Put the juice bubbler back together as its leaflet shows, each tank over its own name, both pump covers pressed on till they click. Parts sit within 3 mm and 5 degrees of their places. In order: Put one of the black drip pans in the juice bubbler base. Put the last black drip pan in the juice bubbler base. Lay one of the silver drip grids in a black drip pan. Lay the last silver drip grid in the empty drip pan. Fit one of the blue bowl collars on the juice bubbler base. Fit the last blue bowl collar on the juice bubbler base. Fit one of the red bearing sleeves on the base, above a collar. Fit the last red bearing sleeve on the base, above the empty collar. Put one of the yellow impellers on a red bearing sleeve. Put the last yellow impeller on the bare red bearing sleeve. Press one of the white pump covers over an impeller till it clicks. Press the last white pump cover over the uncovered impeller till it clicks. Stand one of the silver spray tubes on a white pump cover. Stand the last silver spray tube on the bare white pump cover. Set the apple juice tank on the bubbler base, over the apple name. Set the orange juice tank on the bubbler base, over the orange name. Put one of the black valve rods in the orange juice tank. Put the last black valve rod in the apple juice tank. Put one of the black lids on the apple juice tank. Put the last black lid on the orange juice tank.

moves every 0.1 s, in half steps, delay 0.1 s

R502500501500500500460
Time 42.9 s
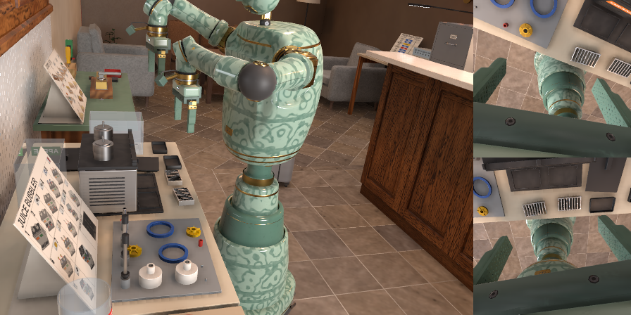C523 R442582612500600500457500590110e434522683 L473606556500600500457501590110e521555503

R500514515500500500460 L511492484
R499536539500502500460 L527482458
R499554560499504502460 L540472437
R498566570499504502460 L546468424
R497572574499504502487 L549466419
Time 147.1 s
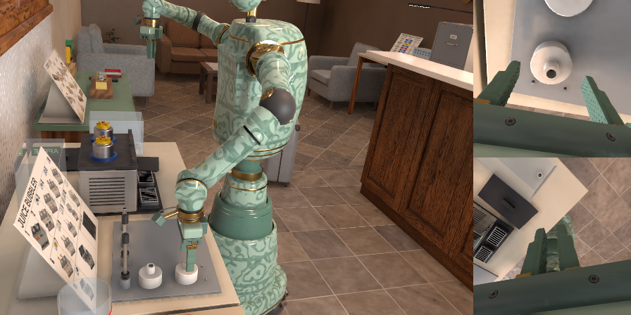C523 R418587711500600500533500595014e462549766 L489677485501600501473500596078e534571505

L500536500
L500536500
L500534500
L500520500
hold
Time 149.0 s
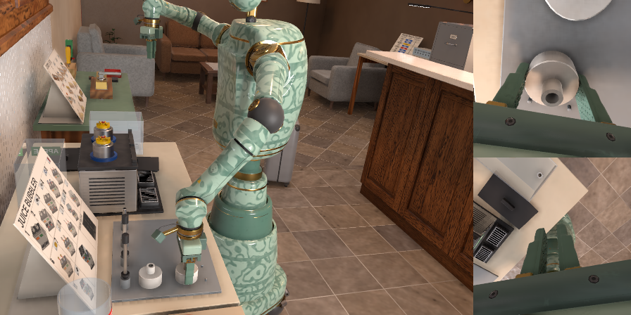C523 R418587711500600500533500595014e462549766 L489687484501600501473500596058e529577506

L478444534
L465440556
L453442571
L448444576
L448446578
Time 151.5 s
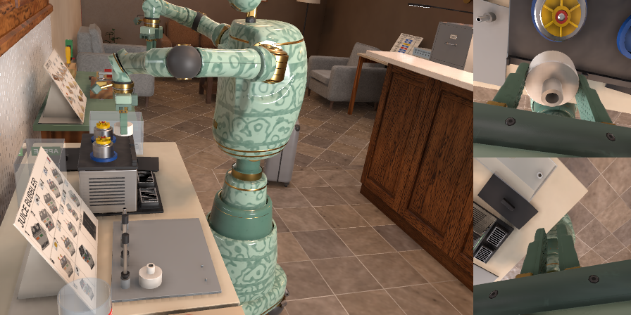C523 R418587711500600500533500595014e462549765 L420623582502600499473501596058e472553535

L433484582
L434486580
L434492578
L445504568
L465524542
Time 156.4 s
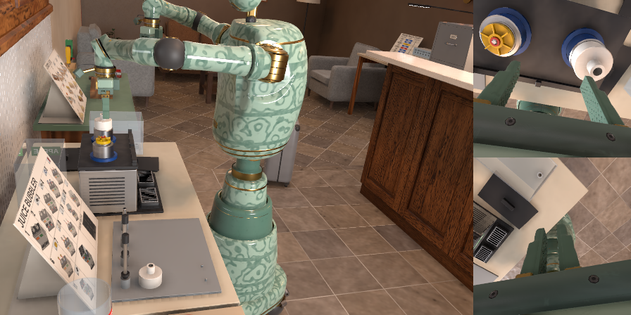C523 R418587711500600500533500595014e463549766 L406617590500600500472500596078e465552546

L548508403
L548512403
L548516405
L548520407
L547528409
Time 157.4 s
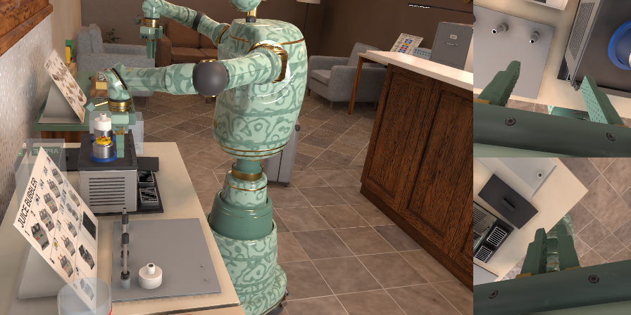C523 R418587711500600500533500595014e463549766 L429629543501600501473500596078e494559515

L547538413
L547536415
L545536415498500500500
L545538415e544506485
L547540413
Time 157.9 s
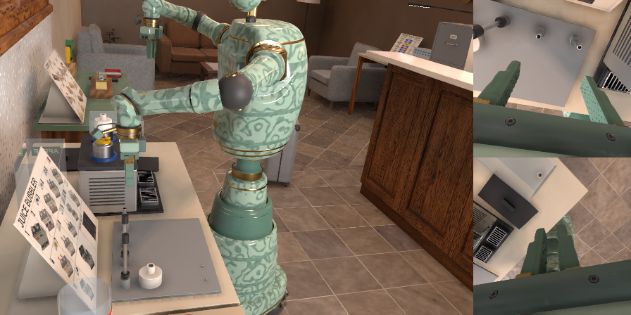C523 R418587711500600500533500595014e463549766 L442639520501600501473500596078e509564508

L547540415
L548542417
L546540419
L547542417
L546544419
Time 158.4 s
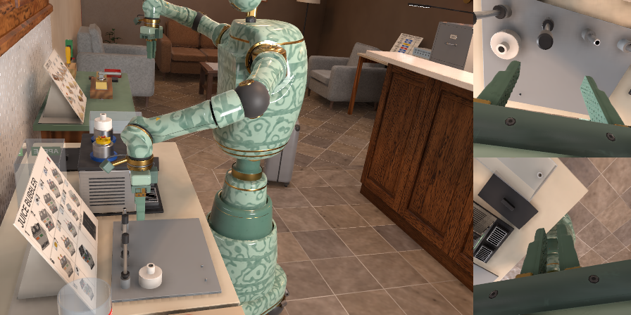C523 R419587711500600500533500595014e462549766 L456652495501600501473500596078e520568505

L546550421
L541552430
L526552455
L513548477
L503530494498502500500
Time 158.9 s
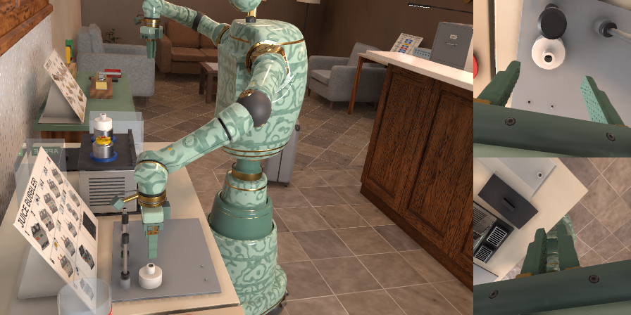C523 R419587711500600500533500595014e462549766 L466664478502600501473500596078e520573506

hold
hold
hold
hold
L500500500
L500514502
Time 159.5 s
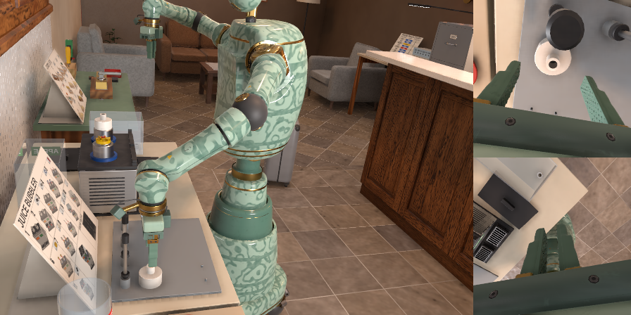C523 R418587711500600500533500595014e462549766 L466668477502600500474500597078e519575507

L498536502500498502500
L498548502
L500544502e476524513
L502540500e476522513
L502538500
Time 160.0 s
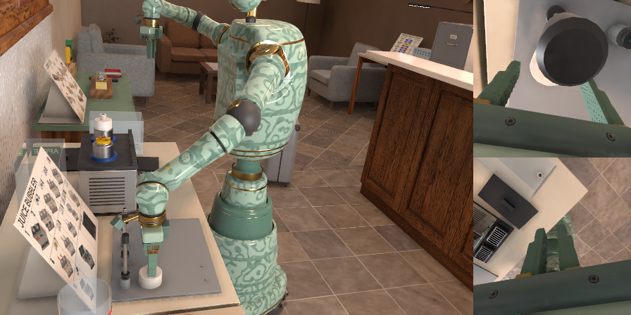C523 R418587711500600500533500595014e462549766 L466677477501600500473500596078e514581510

L502538500
L500538500
L500528500
L500514500
hold
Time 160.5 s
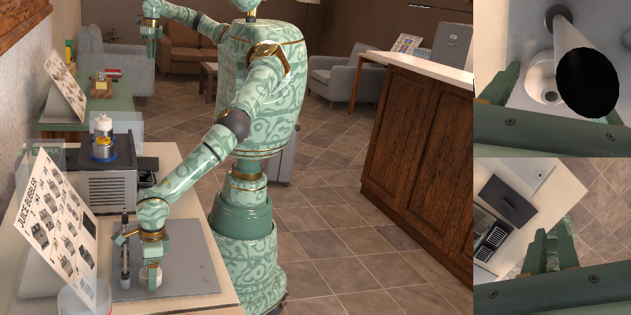C523 R418587711500600500533500595014e462549766 L466687477501600500473500596078e509588514

hold
hold
L500498500500500500460
L500498500500500500460
L500498500500500500460
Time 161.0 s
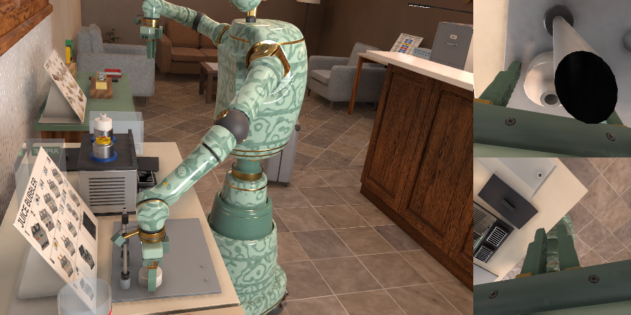C523 R418587711500600500533500595014e462549766 L466687477501600500473500596058e509589515

L502500500500500500490
L502486502500500500490
L505460509500500500490
L511438528
L517428555
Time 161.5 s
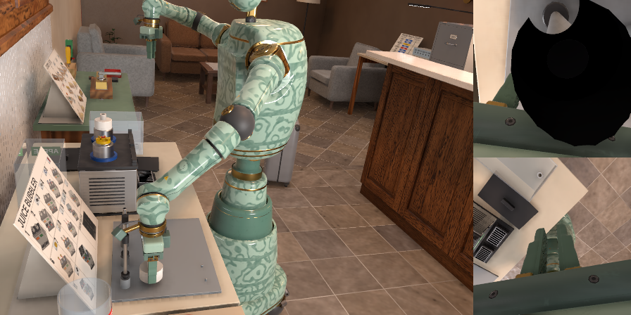C523 R418587711500600500533500595014e462549766 L466682479501600499473501596058e512585512

L515428576
L502432585
L485436589
L469442585
L455446583
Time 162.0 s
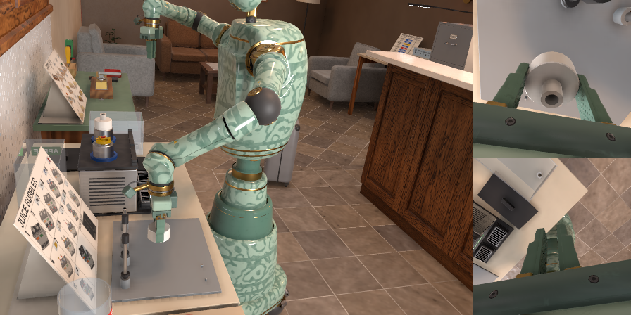C523 R419587711500600500533500595014e462549766 L466664499500600499473501596058e526570505

L446448582e461486503
L442448577e451486506
L438448575e444488509
L437448573
L437446569
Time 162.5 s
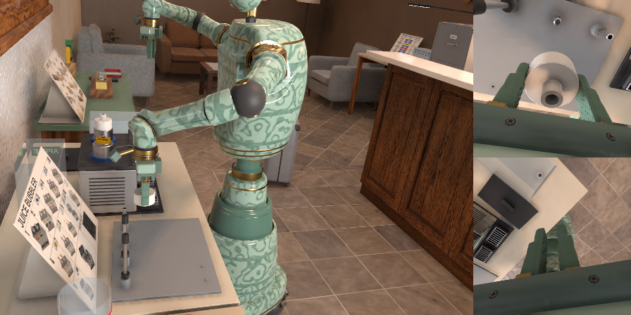C523 R418587711500600500533500595014e462549765 L451650520501600499473501596058e516567506

L439442569
L441442569
L441444571
L439448573
L438452575
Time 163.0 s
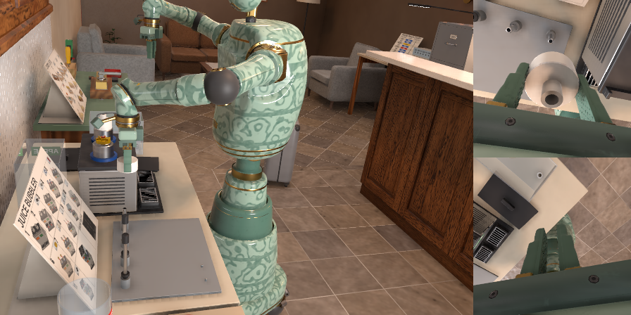C523 R418587711500600500533500595014e462549765 L432633541501600500473501596058e496561514

L440456577
L440458579
L440460579500498500500
L440464581
L440468579
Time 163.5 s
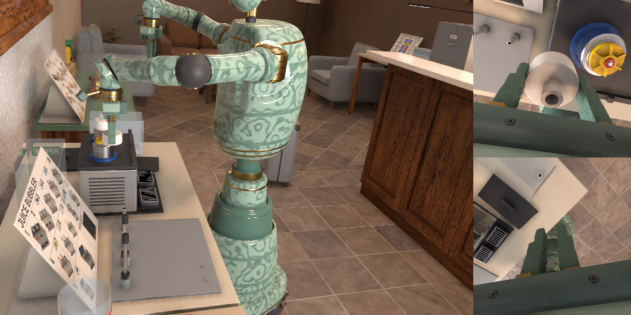C523 R418587711500600500533500595014e462549765 L417623561501600499472501596058e480557525

L447486568
L466510546
L483520522
L495514507
hold
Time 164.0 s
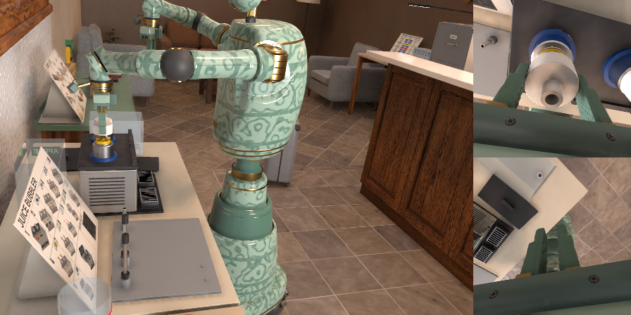C523 R418587711500600500533500595014e462549765 L407623574501600499472501596058e468557539

hold
hold
L500510498
L500520498502502500500
L502522498
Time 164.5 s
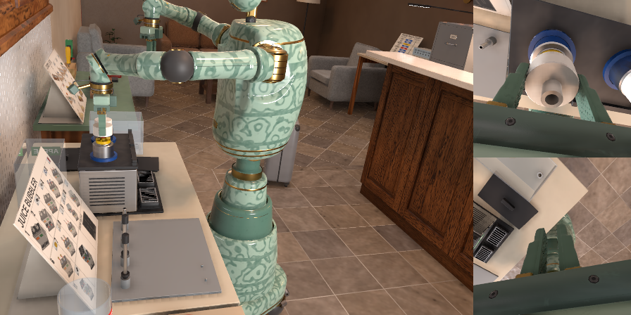C523 R418587711500600500533500595014e462549766 L407625574501600500472501596058e468558539

L502520498
L502524500
L500530500
L500520500
hold
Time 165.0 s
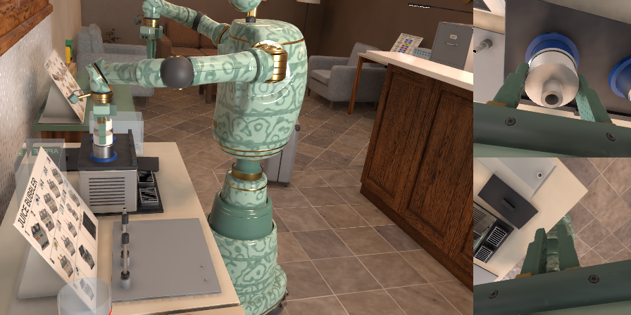C523 R418587711500600500533500595014e462549766 L407632574501600500473500596058e468562540

hold
L502508500
L502512500
L502516500
L502520500
L502522500
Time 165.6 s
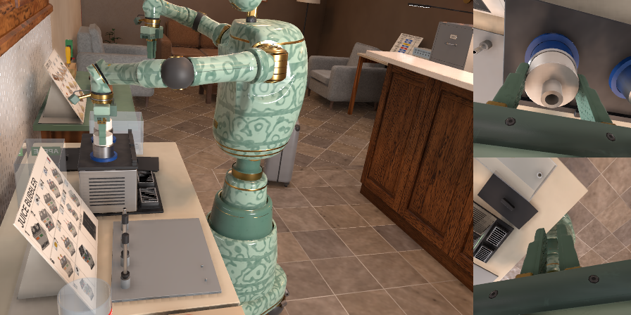C523 R419587711500600500533500595014e462549766 L407632574500600500473500596058e468562540

hold
L500512498
L500504498
L500498498
L500492498
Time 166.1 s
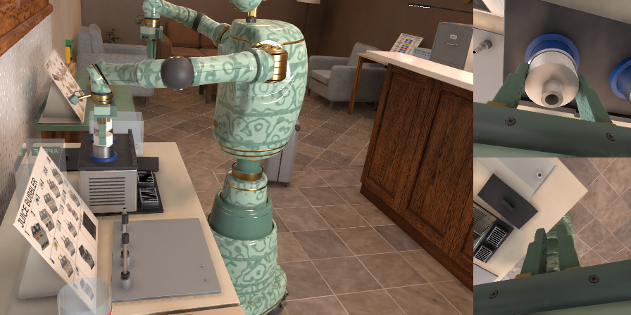C523 R419587711500600500533500595014e462549766 L407632574500600500473500596058e468563540

hold
L500490500
hold
hold
L500490500500500500512
hold
